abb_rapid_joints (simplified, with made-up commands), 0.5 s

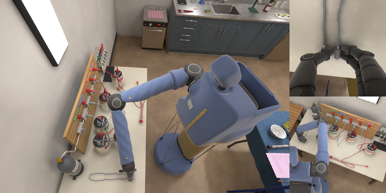R joints 86 -2 -127 89 -53 -4 -74, 638 161 22, -1 1 -100, -25 -97 -1, 17, tips 0 -21 177, 15 19 178, -15 18 178. Torso joints 814. Base. Camera 657 349 1460, -21 -53 -82, -95 29 6
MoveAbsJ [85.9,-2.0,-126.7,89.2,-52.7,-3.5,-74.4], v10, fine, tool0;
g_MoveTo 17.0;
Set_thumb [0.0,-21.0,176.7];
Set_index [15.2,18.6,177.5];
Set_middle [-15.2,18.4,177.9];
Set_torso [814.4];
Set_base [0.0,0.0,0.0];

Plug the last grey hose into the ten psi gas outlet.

MoveAbsJ [85.8,-2.2,-126.9,88.9,-53.0,-3.3,-74.4], v10, fine, tool0;
g_MoveTo 12.2;
Set_thumb [0.0,-19.8,176.8];
Set_index [15.2,10.8,178.0];
Set_middle [-15.2,18.8,178.0];
Set_base [0.1,-0.1,0.0];
